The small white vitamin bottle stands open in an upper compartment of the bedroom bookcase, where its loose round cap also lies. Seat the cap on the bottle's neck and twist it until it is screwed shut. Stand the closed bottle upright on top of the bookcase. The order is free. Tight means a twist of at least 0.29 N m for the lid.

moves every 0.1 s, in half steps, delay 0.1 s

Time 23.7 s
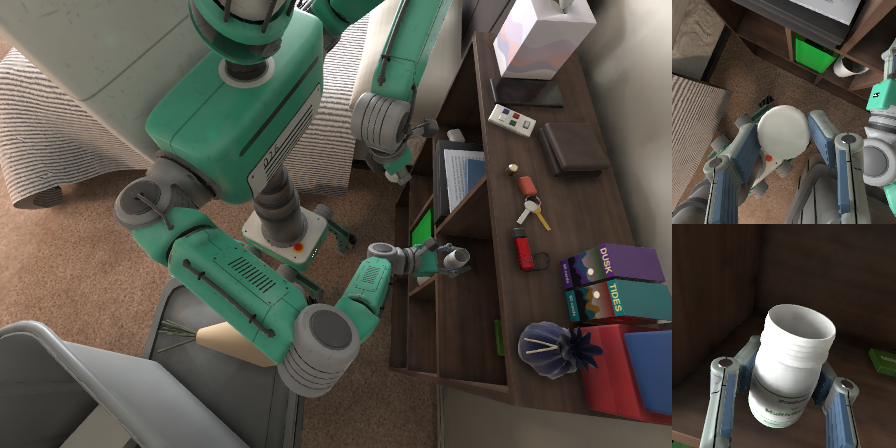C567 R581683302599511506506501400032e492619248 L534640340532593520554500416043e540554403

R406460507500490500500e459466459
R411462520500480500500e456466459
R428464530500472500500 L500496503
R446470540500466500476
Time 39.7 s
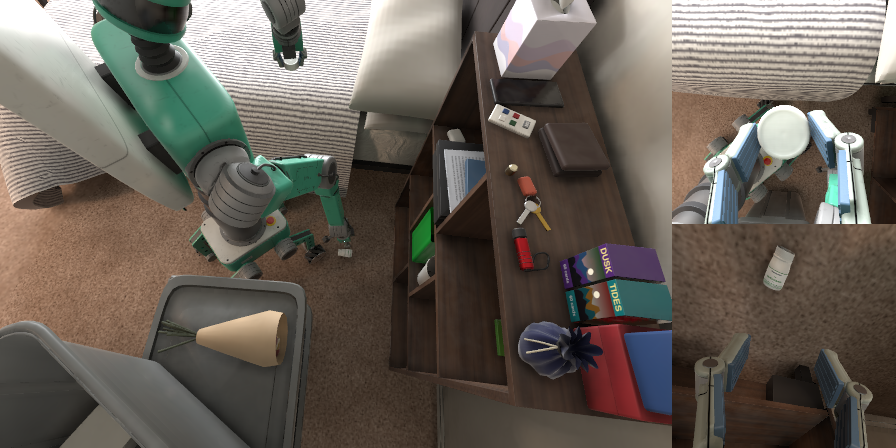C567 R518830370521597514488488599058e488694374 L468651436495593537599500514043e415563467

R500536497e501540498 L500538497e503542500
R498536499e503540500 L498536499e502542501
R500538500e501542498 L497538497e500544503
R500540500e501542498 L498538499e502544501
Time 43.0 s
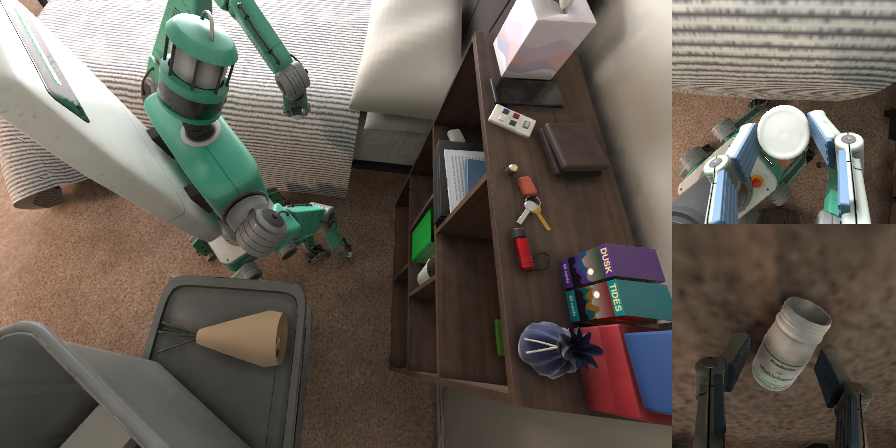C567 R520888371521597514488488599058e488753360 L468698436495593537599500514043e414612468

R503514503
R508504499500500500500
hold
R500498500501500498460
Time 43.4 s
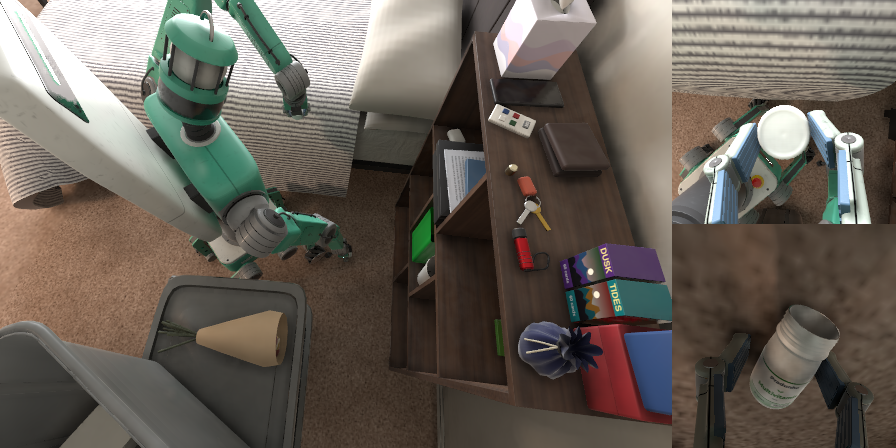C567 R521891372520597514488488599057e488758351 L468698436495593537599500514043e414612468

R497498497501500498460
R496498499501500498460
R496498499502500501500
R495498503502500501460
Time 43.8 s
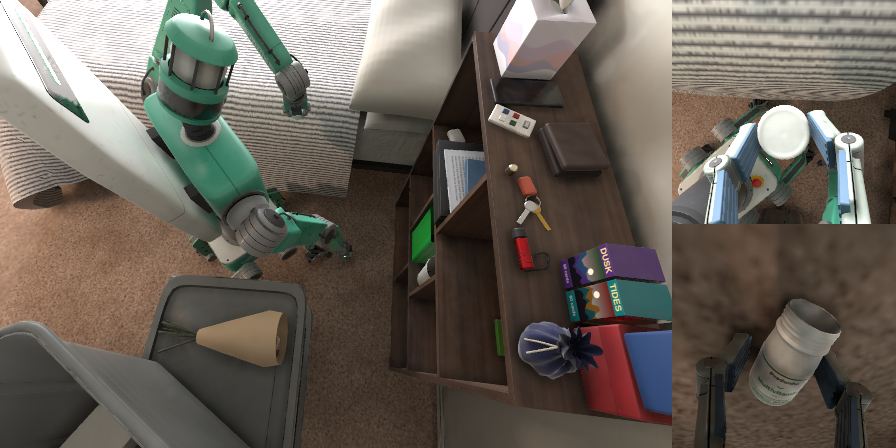C567 R521891371521597513488489599052e488758351 L468698436495593537599500514043e415612468

R496498505503500500490
R497498500503500500490
R497498500503500500490
R487490502502498501500
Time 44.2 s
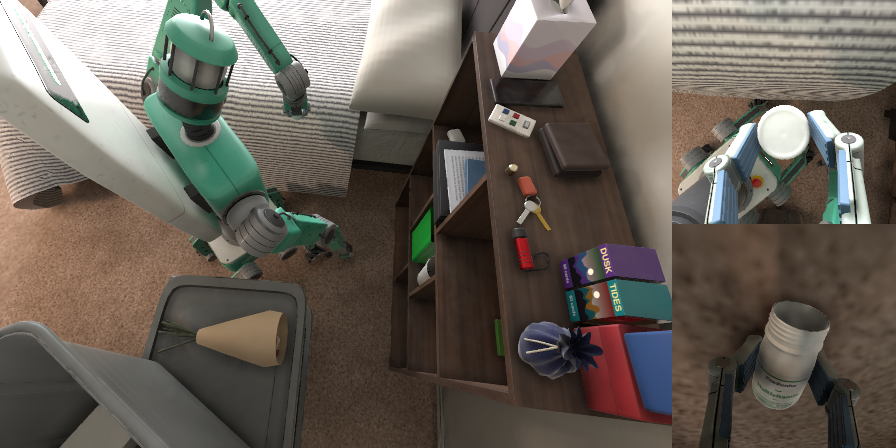C567 R521891372521597514488488599037e488758351 L468698436495593537599500514043e415612468

R489472501
R498452496
R501440493498502499500
R495440493
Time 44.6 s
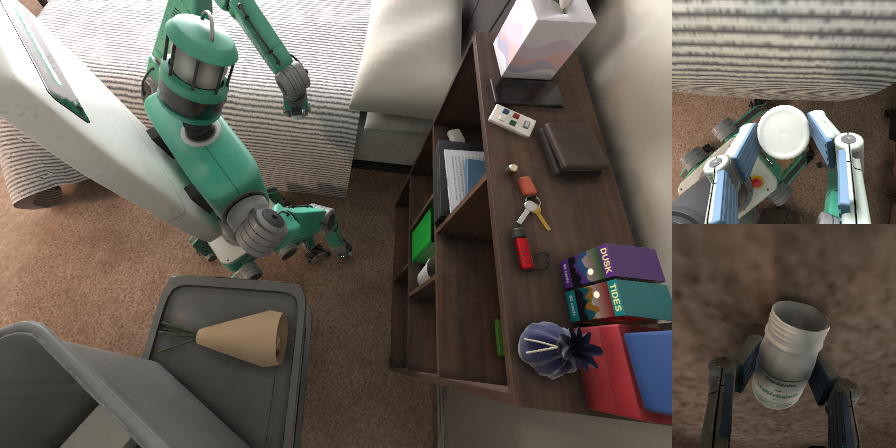C567 R520886372520597515487487598037e488751363 L468698436495593537599500514043e415612468

R494446495e503454554
R494458495e511464533
R497478497500500500500e509482514
Re504496501
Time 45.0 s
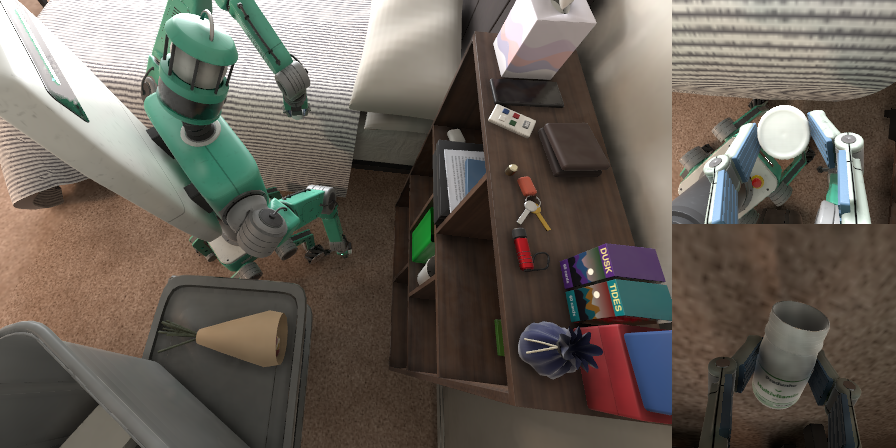C567 R519875370521597514488488599037e488741376 L468698436495593537599500514043e415612468

hold
hold
R503488503506504500500
R508476507513508501500e528482501
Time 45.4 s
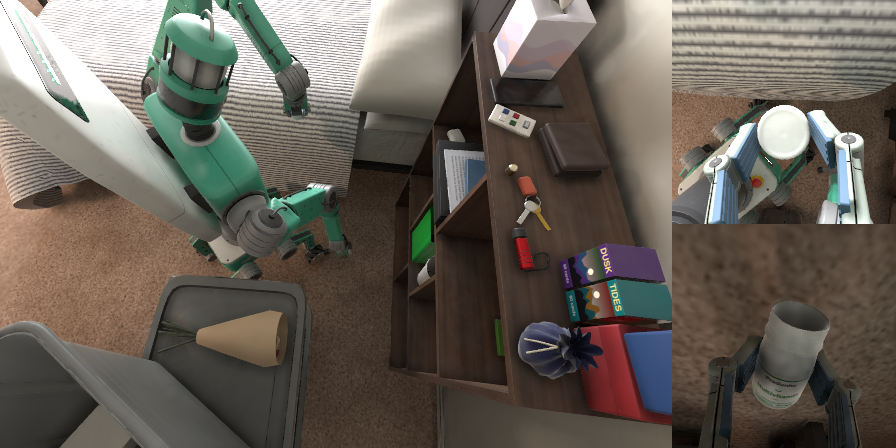C567 R519875370521597514488488599037e489741376 L468698436495593537599500514043e415612468

R511462515523512504500e561468495
R511446523533518511500e584456483
R503422532547528520500e595440477
R495396536556536528500e596432473 L498498499
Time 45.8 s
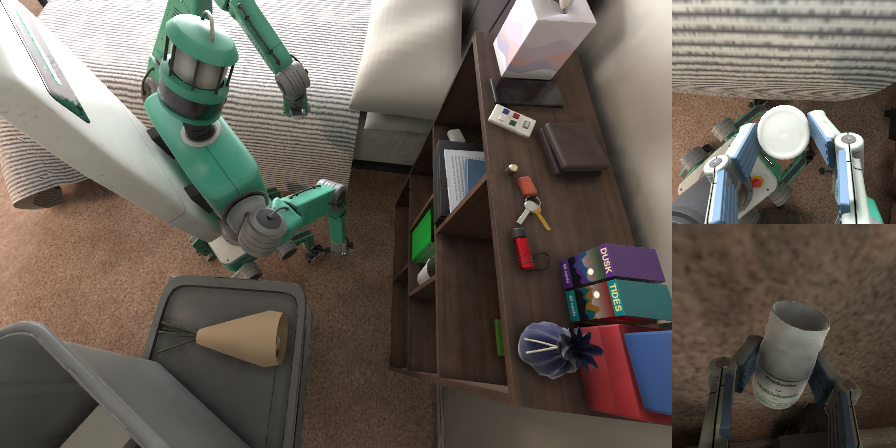C567 R521867373520594528498472596037e499734376 L468698436495593537599500514043e414612468

R482376529559542536500e594424466
R469362520558546543500e591422455
R460358512551548548500e582422449
R454358507546546551500e573426444
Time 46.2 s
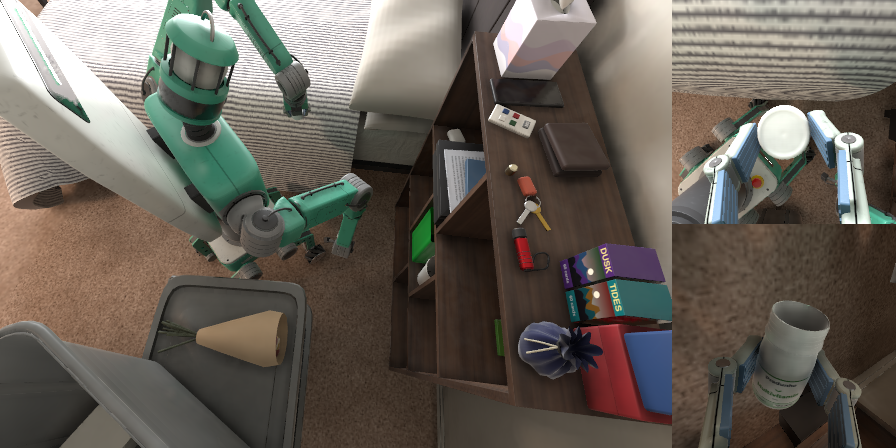C567 R517842379513580559537441572037e519717369 L468698436495593537599500514043e415612468

R448362510539542553500
R446362516535540554500
R446364525532536555500
R450366533530530553500
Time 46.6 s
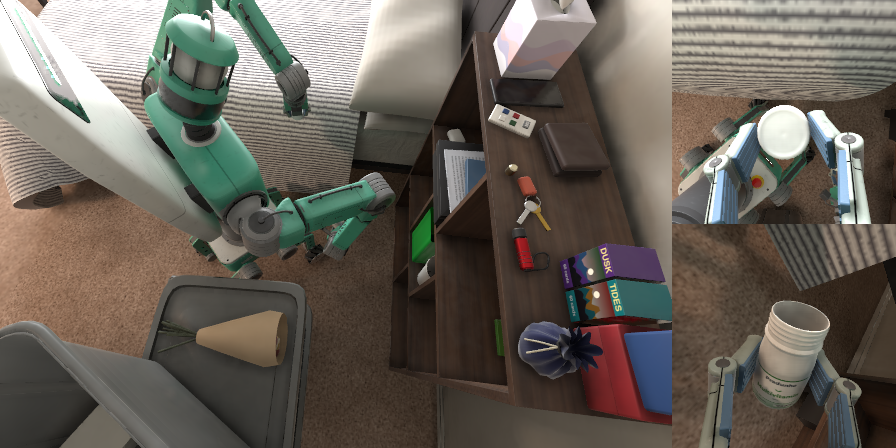C567 R507812382508564576578448535037e533700359 L468698436495593537599500514043e415612468

R452366543530524551500
R455366548530516548500e524432457
R457368555528508546500
R460370561527502542500
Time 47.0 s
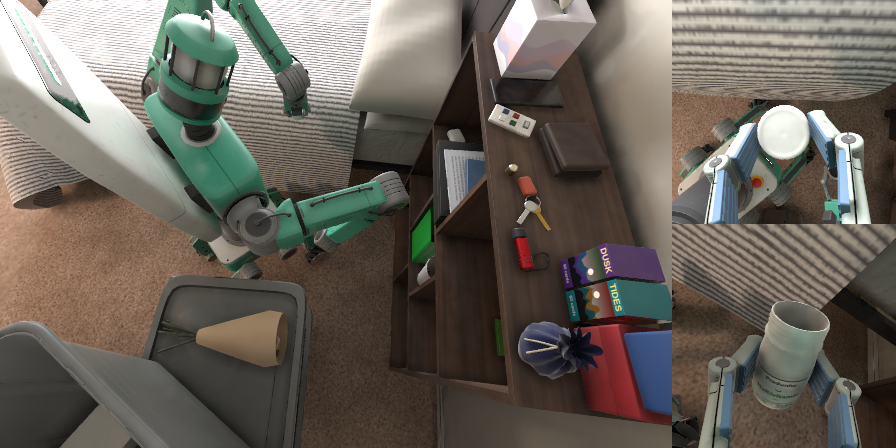C567 R496783390503549587597477510037e539685350 L468698436495593537599500514043e415612468

R466372566526494537500
R469372569526488531500
R472374571523480523500
R475378574519474514500 L501498498
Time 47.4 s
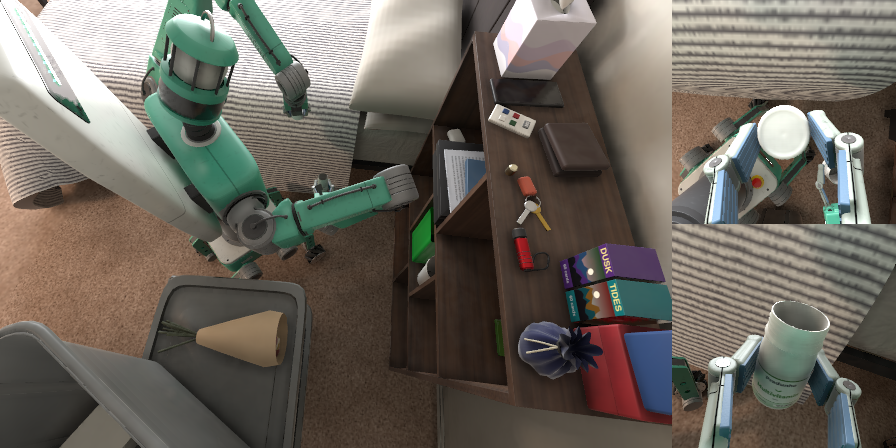C567 R489755405489530595599503511037e539667346 L468698436495593537599500514043e415612468

R480384571516472506500 L518498489
R487394566513474498500 L538498478
R492410554508478494500 L554498465e546520466
R494428543505482491500 L560498462e549524463
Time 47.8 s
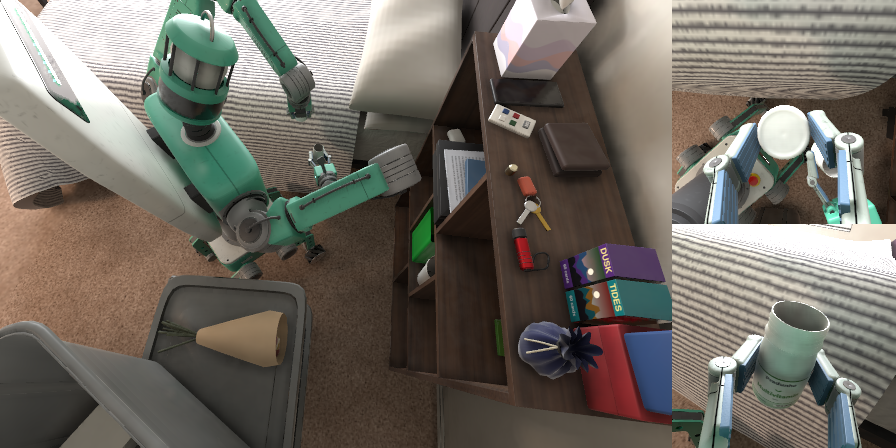C567 R485731420469518593595506531037e534646346 L473698433495593537599500514043e418613464

R496450529504488493500 L550498467e539522468
R497470516502494494500 L533498478
R499484507 L516498490
hold
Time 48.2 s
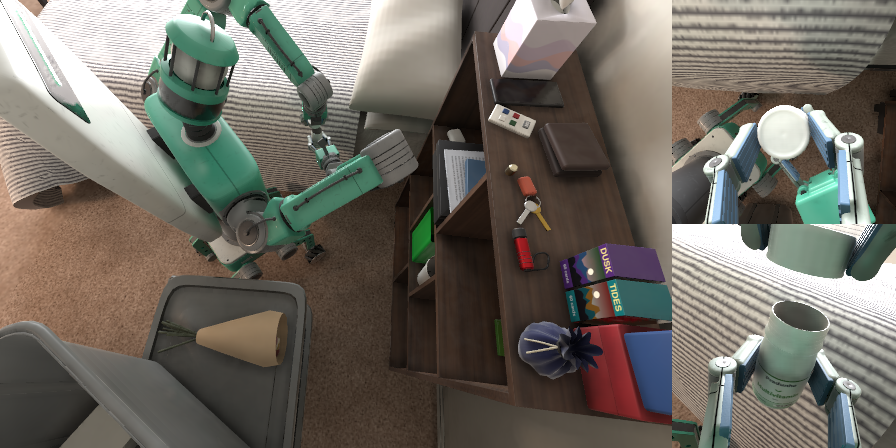C567 R484719427460518590592500540037e528635345 L484698426494593538599500514043e426617457

hold
R497498500
hold
R497492500e504500498 L498492499e504498501
R498482499e504490498 L498484499e504488501
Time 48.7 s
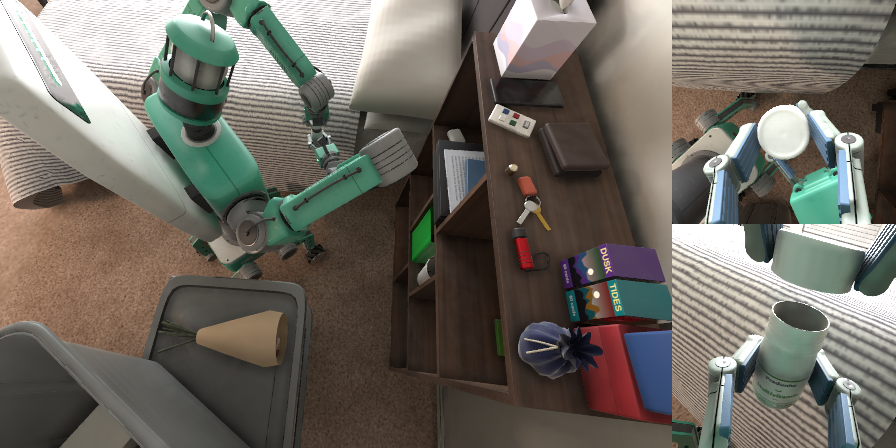C567 R484719427461517590592500540037e528635345 L485698426495593537599500514043e427617457

R498474499e502478501 L497474500e502478501
R497464500e500468503 L497464500e502468501
R497456500e500460500 L497456500e502462501
R497448500e498454496 L497448500e500458500
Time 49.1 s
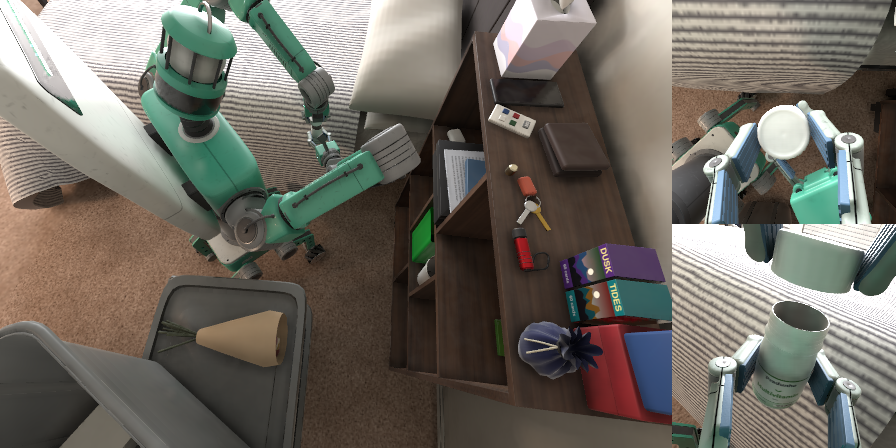C567 R484714427461517590592500540037e528630344 L485693426495593537599500514043e427612457

R497448500e498454496 L497446500e499458502
R497450500e498456499 L497450500e500460500
R497458500e502462501 L497458500e503462500
R497460500e503464503 L497460500e504464501
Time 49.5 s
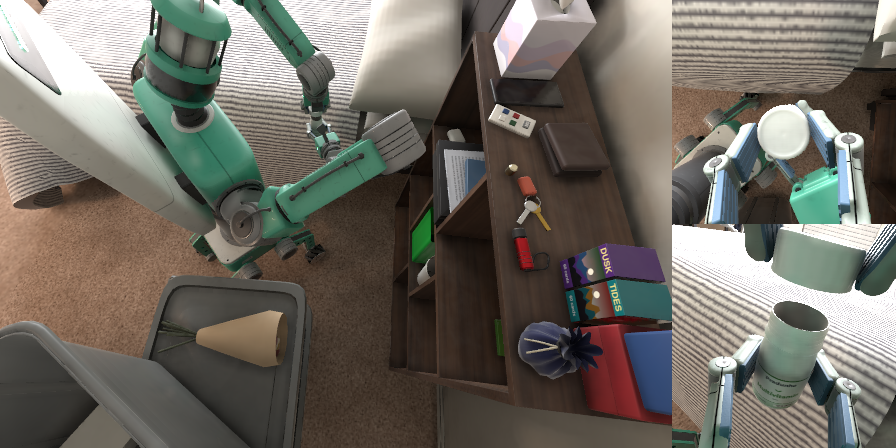C567 R484703427461517590592500540037e528619344 L485682426495593537599500514043e426603457

R499458502e502462501 L497458500e503464503
R499454502e500460500 L497454500e502462501
R497456500e502460501 L497456500e502462501
R496456499e502462501 L497456500e502462501
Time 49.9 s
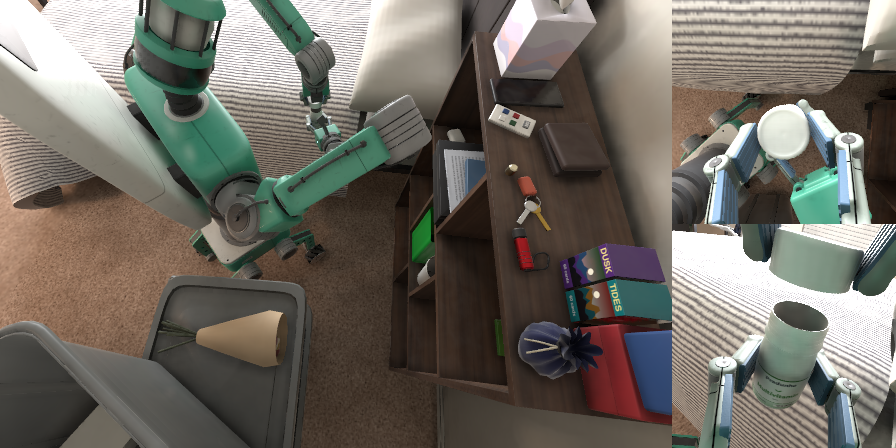C567 R484694428461517590592500540037e528610344 L485673426495593537599500514043e426594457

R497458500e502464501 L497460500e503462500
R497456500e502462501 L497458500e502462501
R498456499e500460500 L497456500e502462501
R498458499e502462501 L497456500e503464503
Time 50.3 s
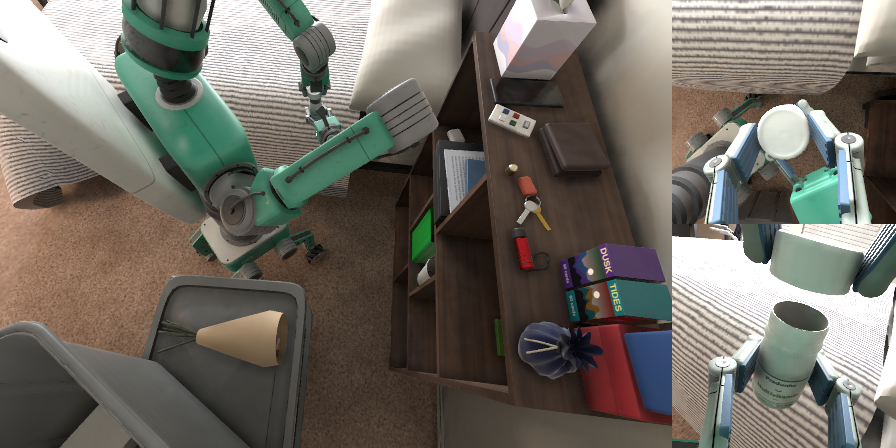C567 R484685427461517590592500540037e528602344 L485665426495593537599500514043e426585457

R497458500e502464501 L497458500e503464503
R497458500e502464501 L497460500e503464500
R497458500e502464501 L497458500e503464500
R497458500e502462501 L497456500e502462501
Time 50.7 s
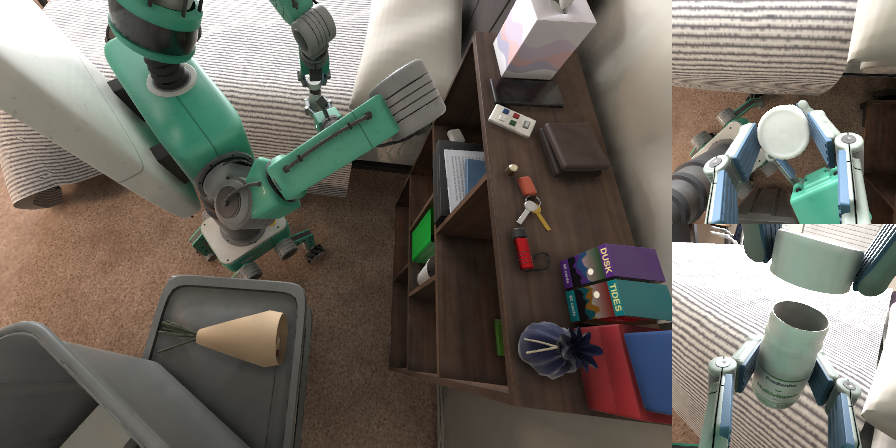C567 R484676427461517590592500540037e528593344 L485656426495593537599500514043e426576457

R497458500e500462503 L497458500e503464503
R497460500e500464503 L497460500e503464503
R497458500e502464501 L497458500e502464501
R497460500e503466503 L497460500e504464501
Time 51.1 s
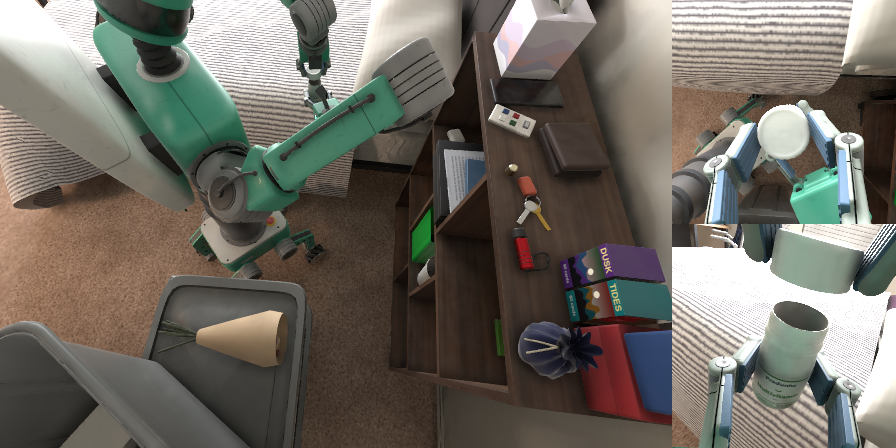C567 R484668427461517590592500540037e528584344 L485647426495593537599500514043e426567457

R497468500e505472507 L497468500e507466504
R497480500e505482507 L497480500e506478502
R499488502
L497496500
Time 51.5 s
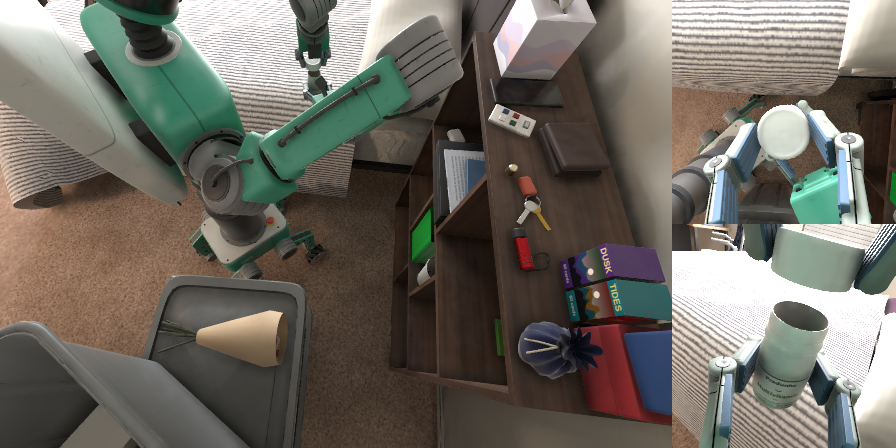C567 R484661427461518590592500540037e529577345 L485641426495593537599500514043e427560457

R497494500
hold
hold
hold
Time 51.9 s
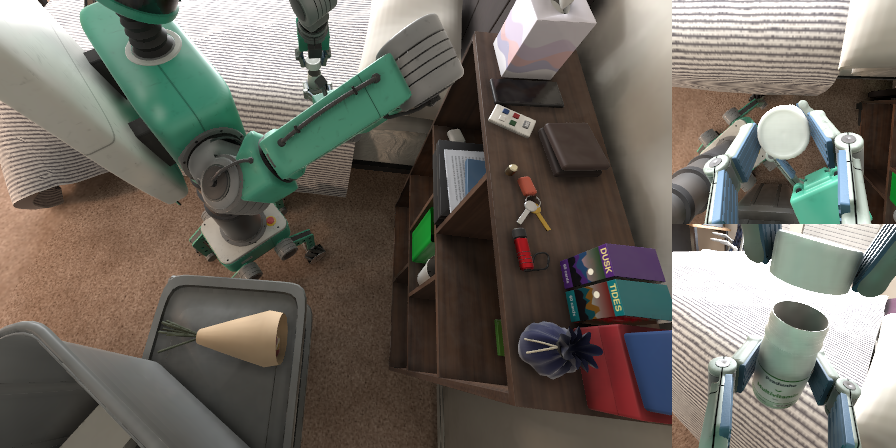C567 R484661427461517590592500540037e528577345 L485641426495593537599500514043e427560457

B501500497
B503500489
B505499480
B508499472
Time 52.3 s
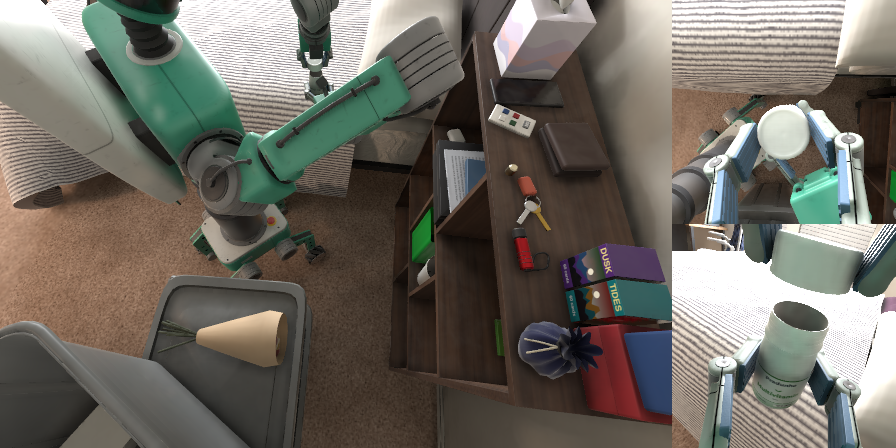C567 R486661426463517591593500538037e529577343 L487641425496593537599500512043e428560457

B510499464
B512498456
B514497449
B516497442
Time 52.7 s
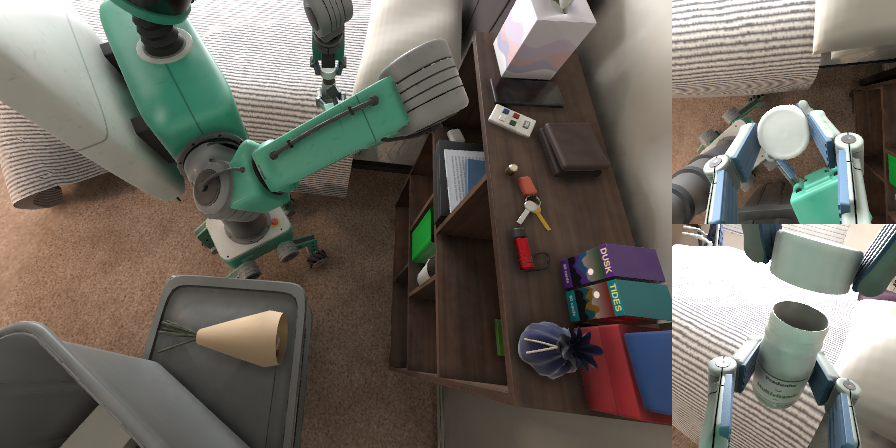C567 R496661418474517595596500527037e528577332 L497641417500593538600500500043e441560456

B518497436
B520497430
B520497426
B521496423
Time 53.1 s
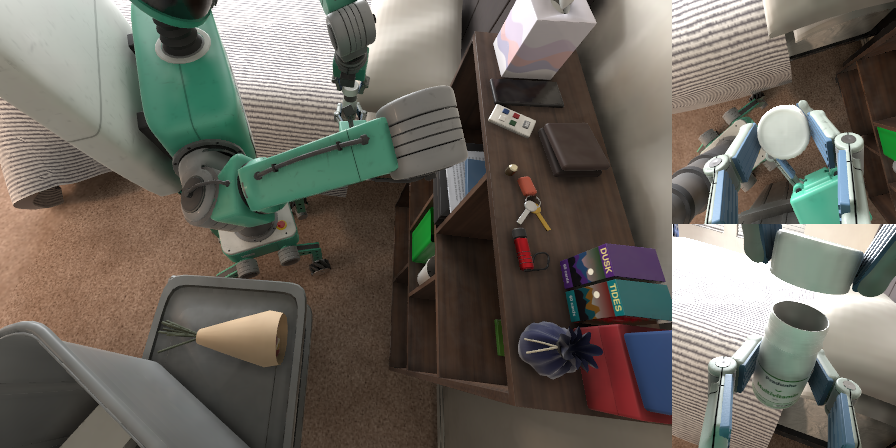C567 R512661402494517598600500507037e526577312 L511641401508593537598500479043e464560451

B522496421
B522496420
B522495419
B522495420
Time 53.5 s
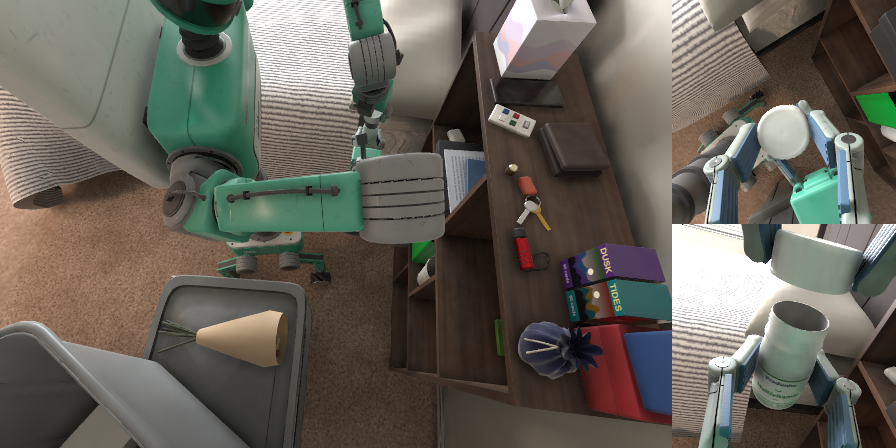C567 R525661380518517597598500482037e517577289 L524641379516593534590500456043e490560438

B521496421
B521497424
B520497427
B519496432
